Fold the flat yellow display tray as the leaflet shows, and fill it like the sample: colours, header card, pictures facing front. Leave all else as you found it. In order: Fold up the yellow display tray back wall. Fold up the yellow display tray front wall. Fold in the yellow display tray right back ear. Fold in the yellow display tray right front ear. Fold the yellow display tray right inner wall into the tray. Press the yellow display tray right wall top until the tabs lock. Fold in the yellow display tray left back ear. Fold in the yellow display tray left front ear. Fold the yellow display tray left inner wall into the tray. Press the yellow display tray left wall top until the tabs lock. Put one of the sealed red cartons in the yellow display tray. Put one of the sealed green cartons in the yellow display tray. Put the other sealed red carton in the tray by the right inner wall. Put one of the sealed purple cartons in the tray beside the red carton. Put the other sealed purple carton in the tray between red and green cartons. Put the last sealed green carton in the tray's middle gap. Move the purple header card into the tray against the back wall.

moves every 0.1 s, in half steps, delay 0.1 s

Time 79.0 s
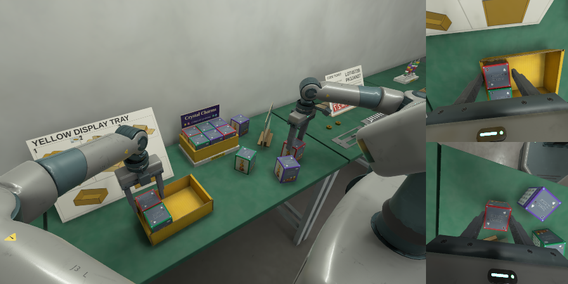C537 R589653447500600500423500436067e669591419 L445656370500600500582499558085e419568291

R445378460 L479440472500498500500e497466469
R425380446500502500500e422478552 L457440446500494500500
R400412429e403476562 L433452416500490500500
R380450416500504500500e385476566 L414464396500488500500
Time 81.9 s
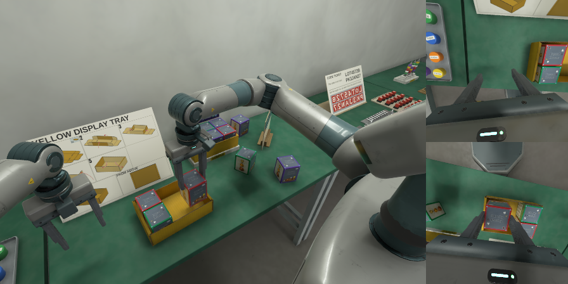C537 R482636376500600501418500443067e547580428 L413640332500600501572500569085e413564247

hold
hold
hold
hold
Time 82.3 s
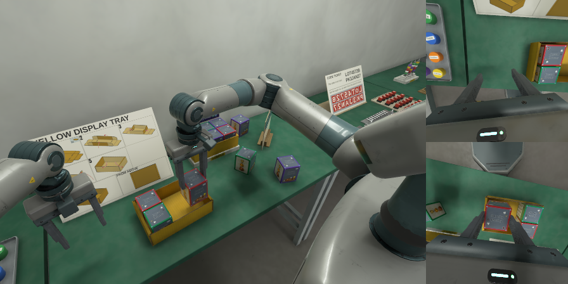C537 R483636376500600500418500443067e548580429 L413640333500600500572500569085e413564248

R507500504
R511502509
R511508509
R509518505
R504536500
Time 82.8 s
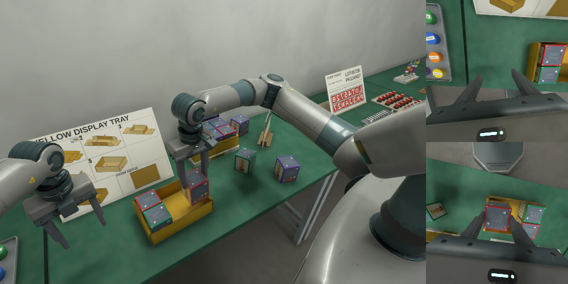C537 R484637378500600500418500443067e549581430 L413640333500600501572500569085e413564248

R503552499e502528504 L503498499
R507564499 Le501496507
R512570500
R513564498
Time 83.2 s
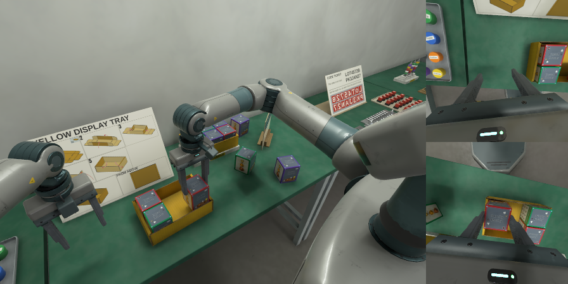C537 R484646377500600500418501443067e550585430 L413640333500600500572500569085e413564248

R509556500
R506540501
R504524500
R504512500500500500500
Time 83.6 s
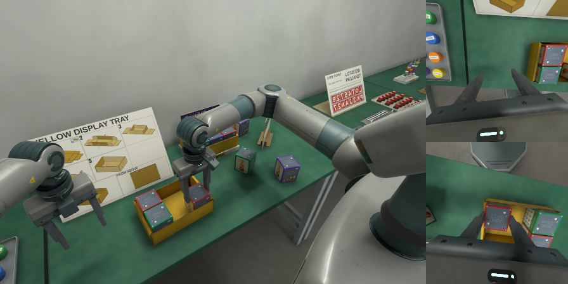C537 R485655377500600500418500443067e551591431 L413640333500600500572500569085e413563248

hold
hold
R503500499500500500516
hold
